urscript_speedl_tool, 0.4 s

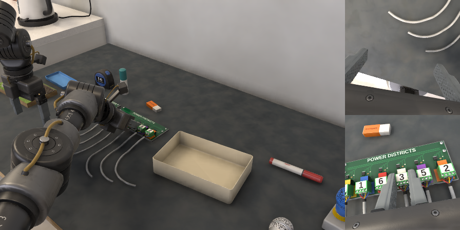R -128 595 862, 49 67 56, 76 0 -65, 19. L -396 514 791, 0 100 0, 84 0 -54, 110. Camera 619, -1 55 84, 100 2 0

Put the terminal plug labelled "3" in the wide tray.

speedl(in_tool([0.041, -0.001, -0.038, 0.00, 0.00, 0.00]), a=5) # right
rq_move(255) # right
speedl(in_tool([0.000, 0.000, 0.000, 0.00, 0.00, 0.00]), a=5) # left
rq_move(0) # left
